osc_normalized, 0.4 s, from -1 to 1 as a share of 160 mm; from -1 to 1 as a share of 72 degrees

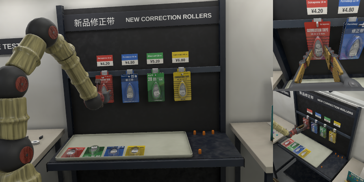R 753 -128 256, 99 8 -9, 8 -100 1, 46. Base. Camera -862 -551 566, 97 15 -18, 14 -99 -5

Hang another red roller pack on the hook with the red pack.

[0.013, 0.000, -0.010, 0.000, 0.000, 0.000, 0.07, 0.000, 0.000, 0.000]
